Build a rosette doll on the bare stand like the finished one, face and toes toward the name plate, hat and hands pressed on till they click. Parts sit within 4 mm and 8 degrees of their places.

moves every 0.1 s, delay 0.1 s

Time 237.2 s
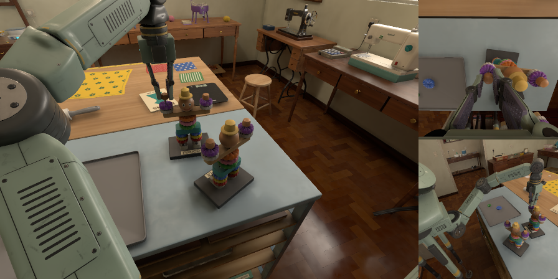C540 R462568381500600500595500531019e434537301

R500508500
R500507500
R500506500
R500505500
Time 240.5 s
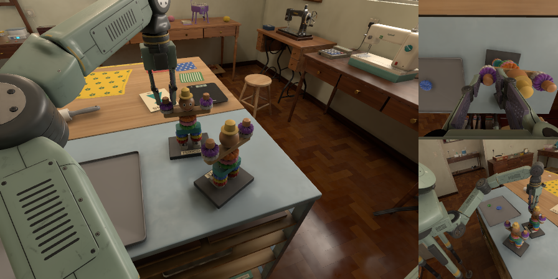C540 R462569381500600499595500532030e433538301

R496473486
R490475471
R485483460
R484492455
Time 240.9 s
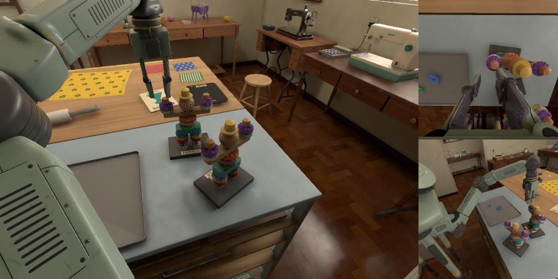C540 R458560368500600500595500531030e429532292

R487498460
R490500470
R493501482
R497502492
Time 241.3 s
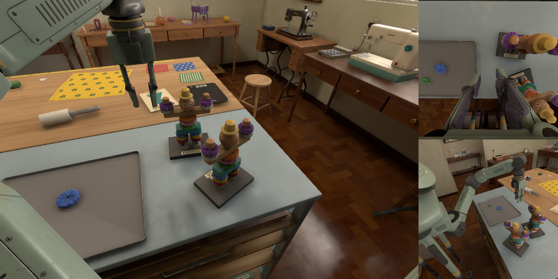C540 R454560358500600500595500531030e421531280

hold
hold
hold
hold
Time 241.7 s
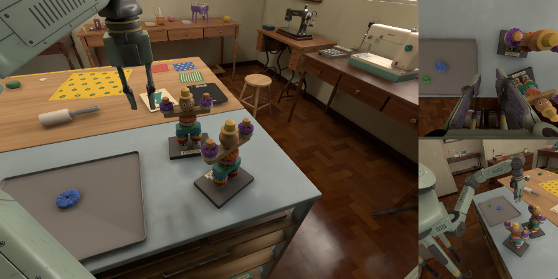C540 R454560357500600500595500531030e421531280

hold
hold
hold
hold
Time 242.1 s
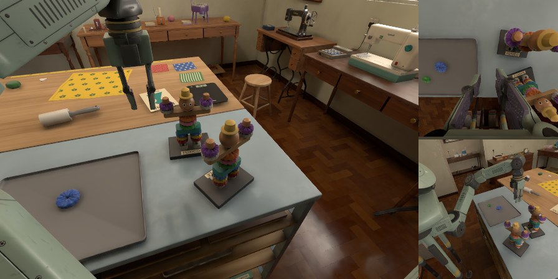C540 R454560357500600500595500531030e421531280

hold
hold
hold
hold
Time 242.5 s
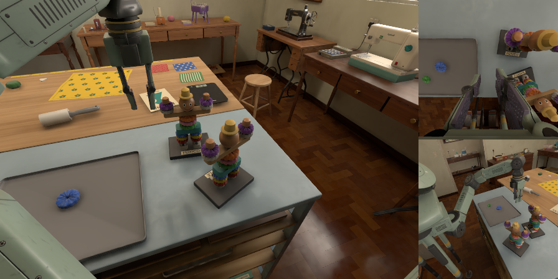C540 R454560357500600500595500531030e421531280

done
